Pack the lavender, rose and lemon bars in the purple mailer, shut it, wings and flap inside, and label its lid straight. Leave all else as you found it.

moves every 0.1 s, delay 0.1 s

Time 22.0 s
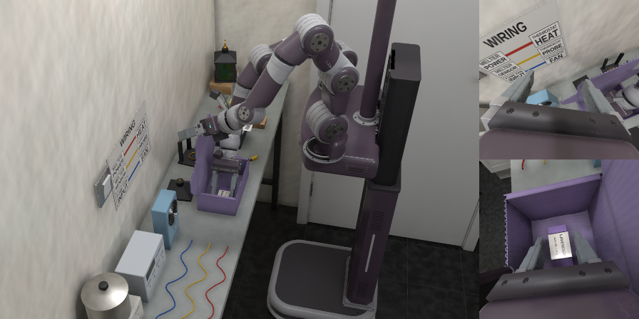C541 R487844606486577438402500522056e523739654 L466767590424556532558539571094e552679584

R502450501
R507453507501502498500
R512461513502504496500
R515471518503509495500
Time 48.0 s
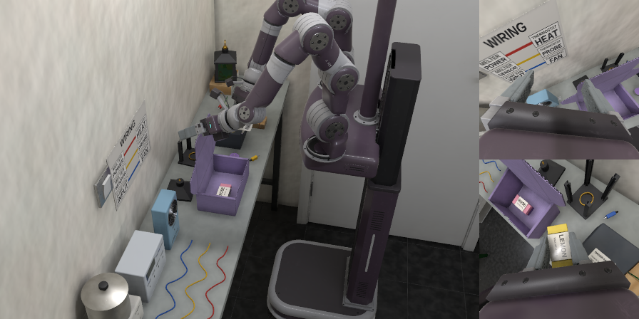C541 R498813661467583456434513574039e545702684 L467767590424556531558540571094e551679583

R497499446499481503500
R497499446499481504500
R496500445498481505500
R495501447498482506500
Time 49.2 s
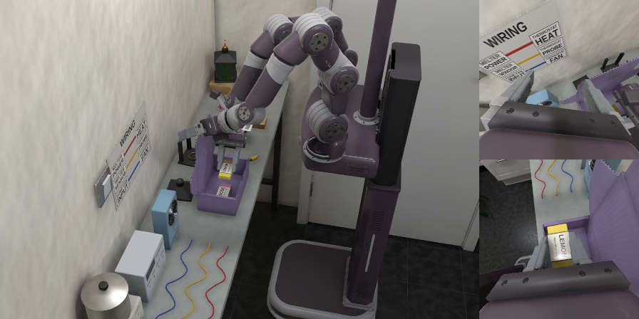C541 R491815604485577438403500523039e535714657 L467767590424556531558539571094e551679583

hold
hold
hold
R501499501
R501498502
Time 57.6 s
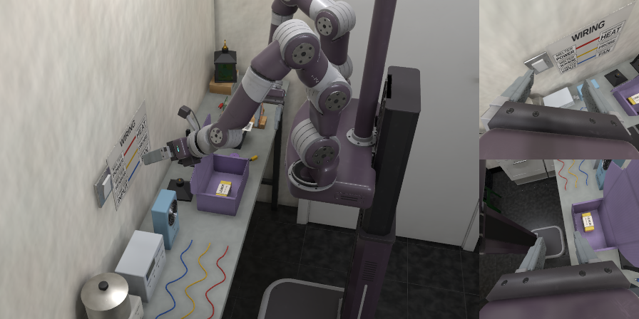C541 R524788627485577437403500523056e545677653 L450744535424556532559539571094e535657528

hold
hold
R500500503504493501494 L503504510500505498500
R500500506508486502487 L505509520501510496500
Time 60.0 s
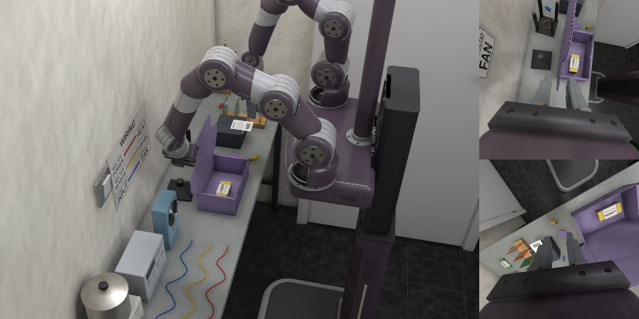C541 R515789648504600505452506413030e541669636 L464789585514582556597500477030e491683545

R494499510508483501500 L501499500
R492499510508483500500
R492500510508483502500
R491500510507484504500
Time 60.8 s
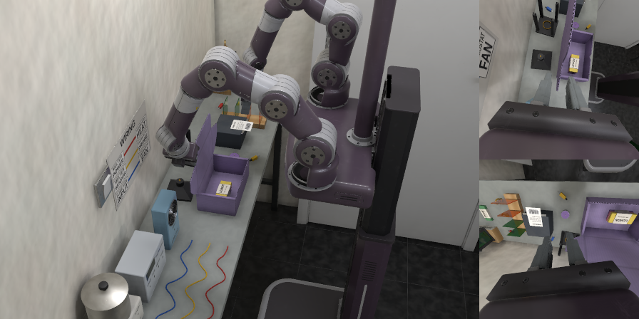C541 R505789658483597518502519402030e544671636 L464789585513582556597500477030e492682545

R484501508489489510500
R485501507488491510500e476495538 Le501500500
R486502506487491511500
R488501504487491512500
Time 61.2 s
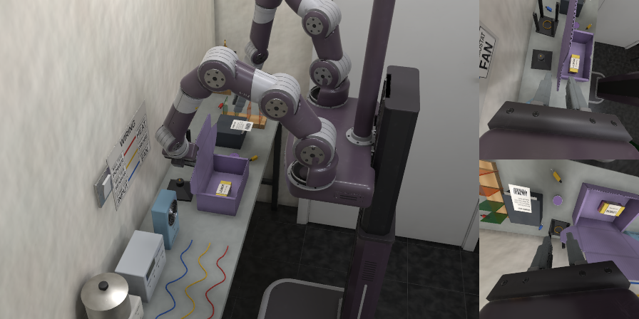C541 R498790661468595497516502401030e533669652 L464789585513582556597500477030e492683545

R489501504490490512500
R488500504492489513500
R487500504492488512500
R487501504492487511500
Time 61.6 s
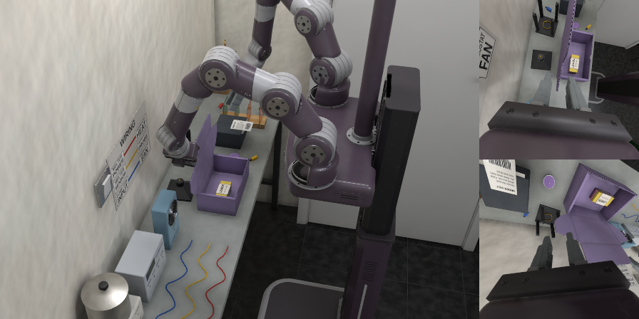C541 R493791663455587479531493405030e533673661 L464789585513582556597500477030e492682545

R488502504494486510500
R489501504496485509500
R490501503496484509500 L501499499
R491502502496483508500
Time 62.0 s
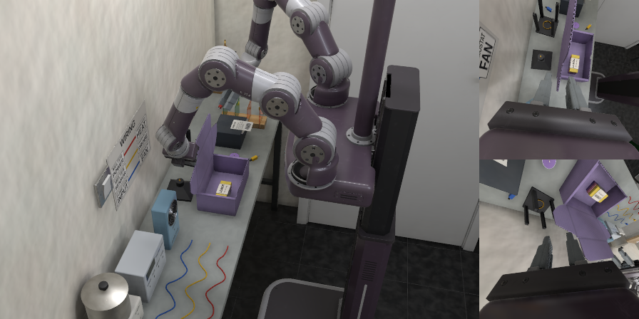C541 R487792665451578461553491416030e531681671 L464789585513582556597500477030e492683545

R491502502497483507500
R491502502498483506500
R492502502498483505500
R493502502499482504500
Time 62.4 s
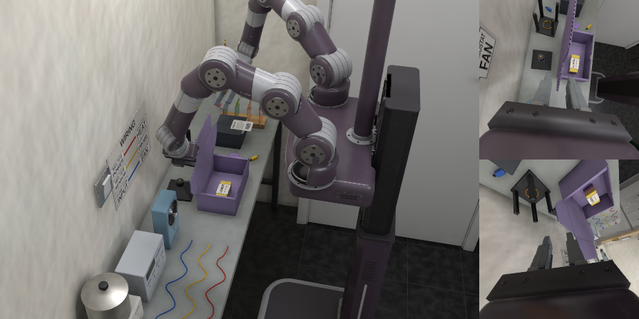C541 R483793666456571444574494434030e528689676 L464789585513582556597500477030e492683545

R494503501500482504500
R494503501501482503500
R493503502502482503500
R494504502502482503500
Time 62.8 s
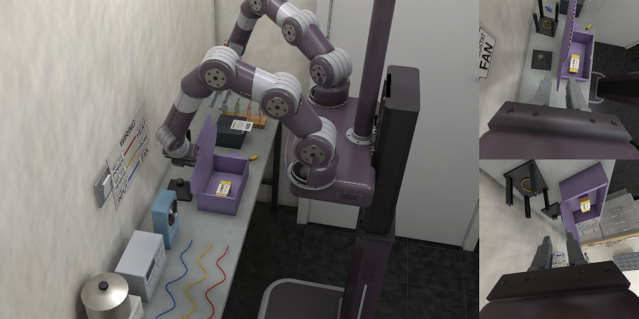C541 R480795667471569434590498457030e524697678 L464789585513582556597500477030e492682545

R494504503502482501500
R495503502502483500500
R497501500501490500500
R500500499
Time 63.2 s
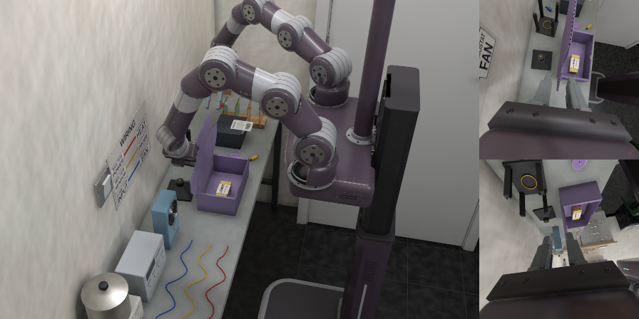C541 R477797669488570430598500482030e518704678 L464789585513582556597500477030e492682545

R501499499
hold
hold
hold
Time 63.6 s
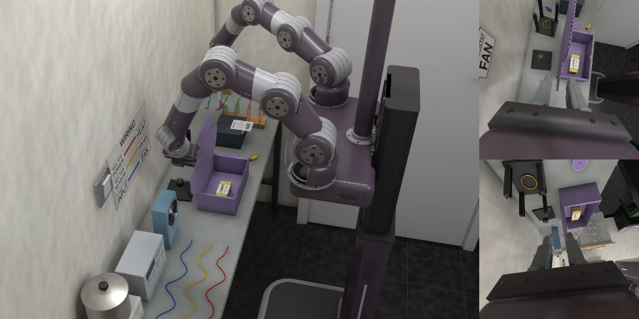C541 R477797669488570430599500483030e518705678 L464789585513582556597500477030e492682545

R500499498
R500499497 L501499498
hold
hold
hold
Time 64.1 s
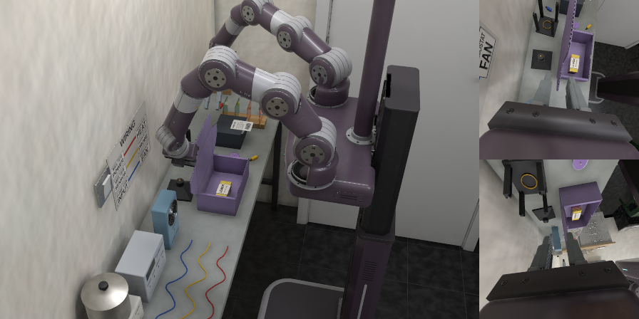C541 R477797668488570430598500483030e518705677 L464789585513582556597500477030e492682545

R501499500 L503500500
R501500500 L504501502
R500506497 L506506506
R499514493501500500493 L507512511
R498522488 L508521519
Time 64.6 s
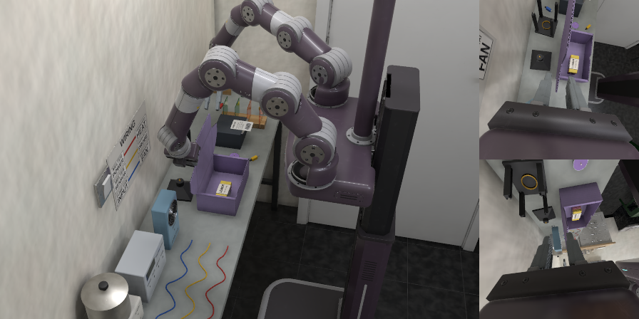C541 R477798668488570430598500483030e517706678 L465791587513582556597500477030e492683546

R497528484500500500476 L509528525
R498527483 L508529525
R499523485501500501500 L507528522
R501514490501500501500 L506520515501499501500
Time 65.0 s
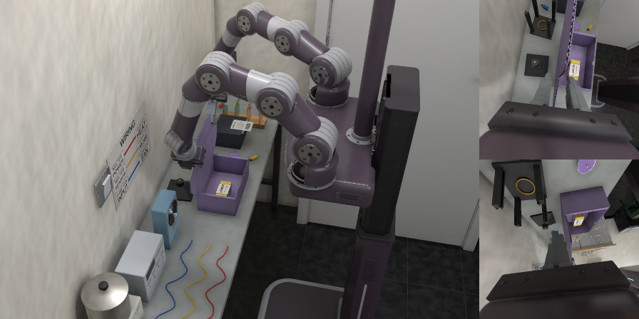C541 R475810662489570430599499483000e514714676 L469802597514582555597499477030e489692554

R503506493 L504511508
R503502496 L502504503
R501500498
hold
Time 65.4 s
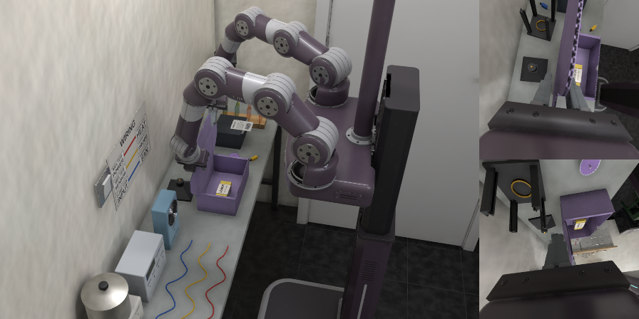C541 R476814659488571430599500483000e512716675 L470809602513582556597500478030e488697558

L500499499500500500470
hold
hold
hold
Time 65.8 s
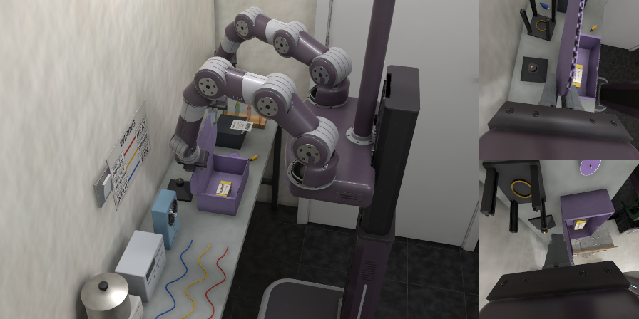C541 R475815659488571430599500483000e512717675 L470809602513582556597500478007e488697558

R502499499
R504499498
R507499496
R511499493
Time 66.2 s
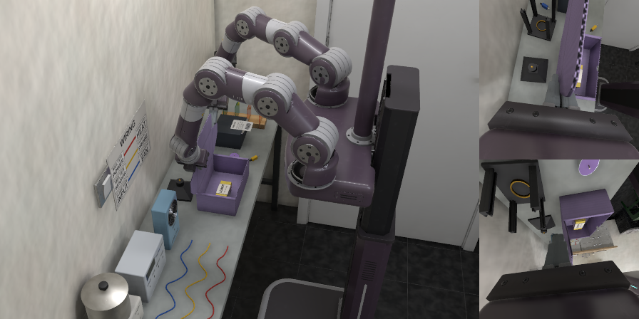C541 R476815659488571430599500483000e513716675 L470809602513582556597500478007e488697558

R515498489500500500530
R514498480 L501499499
R510499473500500500540
R504499468500500500520
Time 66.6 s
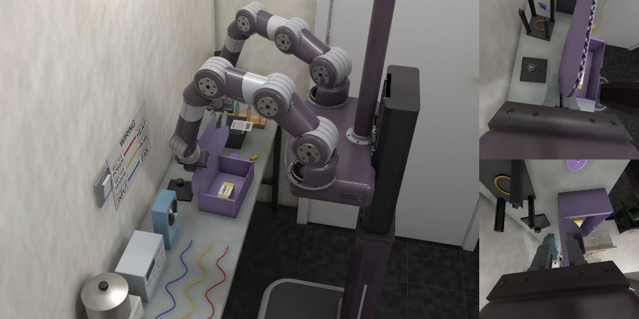C541 R482814653488571431599501483044e513712674 L470809602514582556597500476007e488697558

R499499467500500500507
R494500472
R492501477499500500492
R490502485
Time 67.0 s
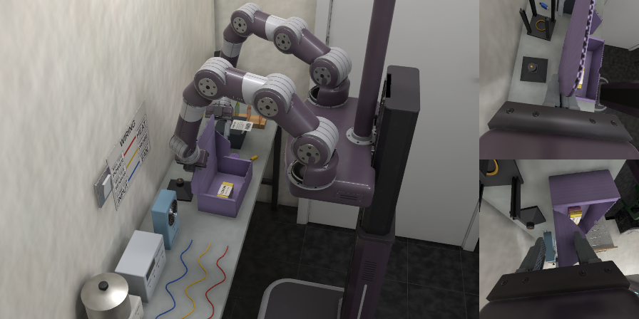C541 R480815640488571431599500483056e510710667 L470809602513582556597500477007e488698558

R490502492500500500470
R492501496
R494501498
hold
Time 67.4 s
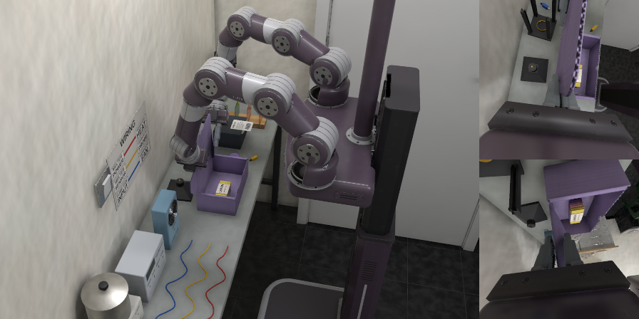C541 R476816637489571431599500484022e507711664 L470809602513582556598500478007e488697558

hold
R501499500500501500478 L502499499500500500523
hold
L501499499
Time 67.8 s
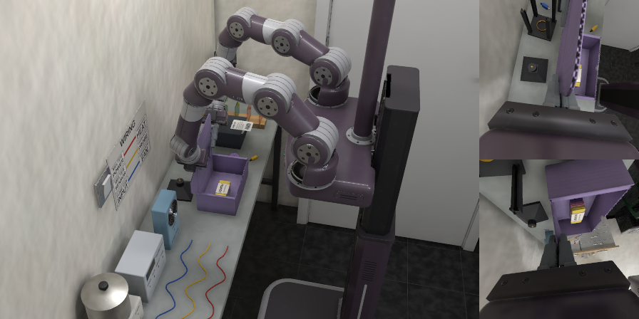C541 R476816637488571430599500483009e507712664 L470809602513582556598500478021e488697558

hold
L501499498
L501500493
R500499499 L500501487
L499502477
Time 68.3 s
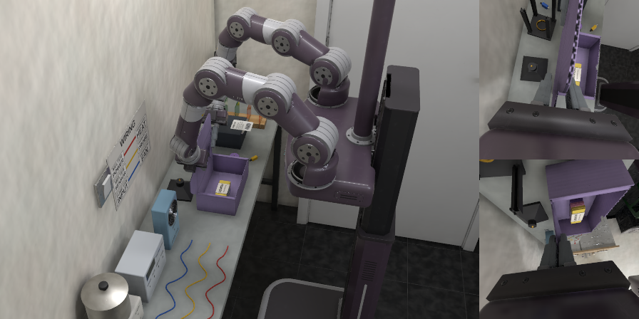C541 R476816637488571430599500483009e507712664 L470809600513582556598500478030e488697557

L499503469500500500506
L499505466
L498507467499500500512
R501499499 L498506475
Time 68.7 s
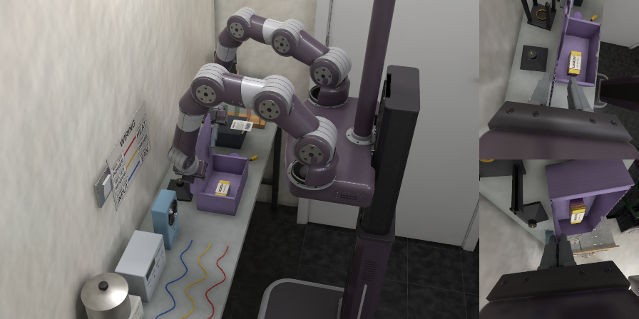C541 R476816637488571430599500483009e507712664 L469811587513582556598500478046e485699547

L499504484
L501502492
hold
hold
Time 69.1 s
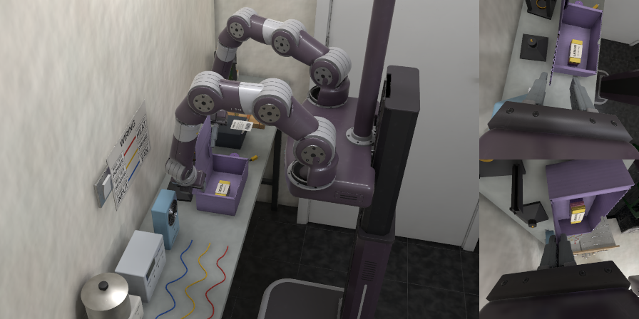C541 R476816637488571430599500483009e507712664 L469813581513582556598500478046e484700544

hold
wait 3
R502499500
hold
hold
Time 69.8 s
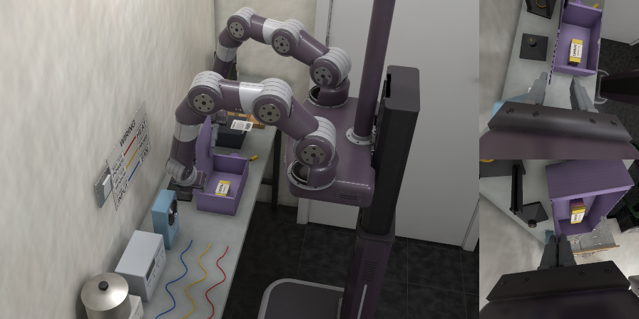C541 R476816637488571430599500483009e507712664 L469813581513582556598500478046e484699544

hold
R500499499 L505499500501501500500
L511499501
R500499499 L518499503500501501500
R500499499 L524499506
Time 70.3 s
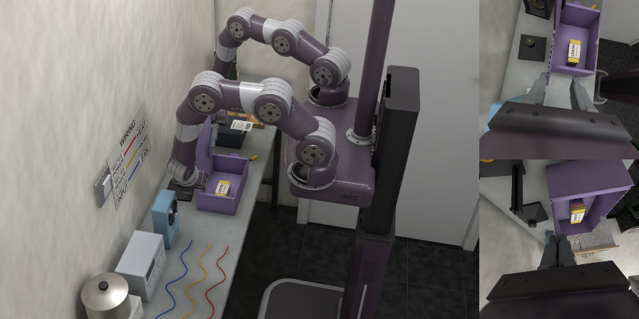C541 R476816637488571430599500483009e507712664 L471813581513582556597500477046e485699544

L527499512500501500500
L527499518
R500499499500502502500 L523500521
R501499498501502504500 L518501520
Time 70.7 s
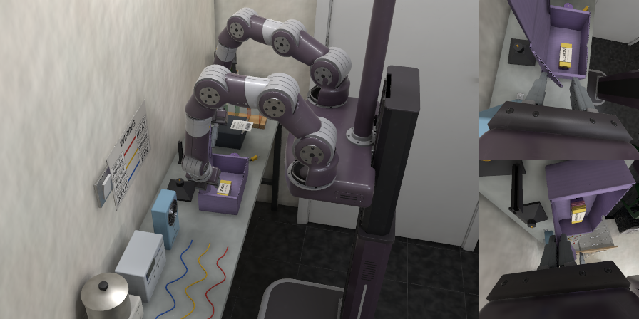C541 R476816637489571430599500485009e507712664 L482812588513582555597501477046e490697552

R504499497501502508500 L514503513
R507500497502501512500 L513505506
R509500496503501515500 L514508500
R510501496504501517500 L513509498
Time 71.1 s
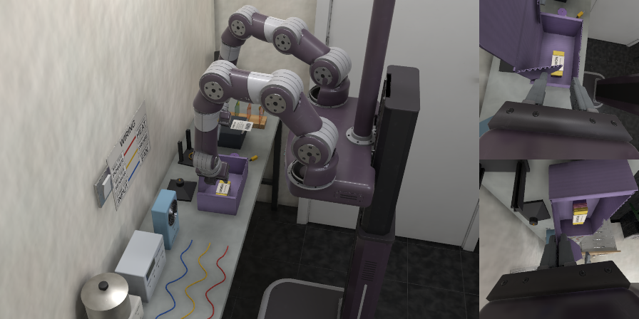C541 R477816637480571432598512484009e508710665 L487814592513582555597501477046e492698555

R511502496504501518500 L512510497
R510503496504500518500 L511512496
R509503496504500517500 L509511494
R509503496503500516500 L508509490
